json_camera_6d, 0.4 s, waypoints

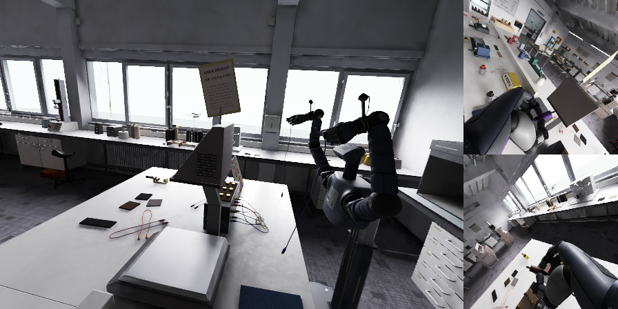R 416 -248 1444, -89 39 -24, -32 -16 93, 2, tips 18 34 106, 19 57 108, 6 44 64, -10 43 56, -22 42 51. L 346 -82 774, -78 18 60, 55 -27 79, 1, tips 17 -35 106, 19 -56 108, 6 -45 62, -10 -43 56, -22 -42 51. Base. Camera 761, 7 -97 -25
{"right": {"position": [0.416, -0.248, 1.444], "rotation": [-0.323, -0.908, -0.269, -0.321, -0.162, 0.933], "gripper": 0.002, "thumb": [0.018, 0.034, 0.106], "index": [0.019, 0.057, 0.108], "middle": [0.006, 0.044, 0.064], "ring": [-0.010, 0.043, 0.056], "little": [-0.022, 0.042, 0.051]}, "left": {"position": [0.346, -0.082, 0.774], "rotation": [-0.306, -0.945, -0.113, 0.546, -0.271, 0.793], "gripper": 0.001, "thumb": [0.017, -0.035, 0.106], "index": [0.019, -0.056, 0.108], "middle": [0.006, -0.045, 0.062], "ring": [-0.010, -0.043, 0.056], "little": [-0.022, -0.042, 0.051]}, "base": [0.000, 0.000, 0.000]}

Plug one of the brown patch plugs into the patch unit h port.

{"right": {"position": [0.416, -0.248, 1.444], "rotation": [-0.323, -0.908, -0.268, -0.321, -0.162, 0.933], "gripper": 0.000, "thumb": [0.018, 0.037, 0.104], "index": [0.019, 0.052, 0.106], "middle": [0.006, 0.044, 0.064], "ring": [-0.010, 0.043, 0.056], "little": [-0.021, 0.042, 0.052]}, "left": {"position": [0.346, -0.082, 0.775], "rotation": [-0.306, -0.945, -0.112, 0.546, -0.271, 0.793], "gripper": 0.000, "thumb": [0.019, -0.043, 0.103], "index": [0.020, -0.049, 0.103], "middle": [0.006, -0.045, 0.062], "ring": [-0.011, -0.044, 0.055], "little": [-0.021, -0.041, 0.051]}, "base": [0.000, 0.000, 0.000]}
